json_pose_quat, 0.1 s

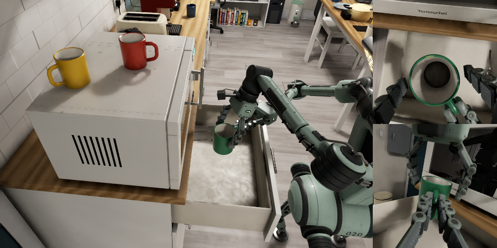R 565 -21 976, 74 67 -2, 67 -74 0, 10. L 616 25 979, 32 12 -94, 34 -94 0, 104. Camera 684 713 1631, 7 -74 -67, -99 -11 1
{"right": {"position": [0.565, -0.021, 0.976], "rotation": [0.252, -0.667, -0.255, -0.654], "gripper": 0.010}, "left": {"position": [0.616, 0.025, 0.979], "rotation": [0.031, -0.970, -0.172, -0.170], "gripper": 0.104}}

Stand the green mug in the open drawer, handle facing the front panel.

{"right": {"position": [0.564, -0.021, 0.977], "rotation": [0.253, -0.664, -0.254, -0.656], "gripper": 0.000}, "left": {"position": [0.618, 0.027, 0.970], "gripper": 0.064}}
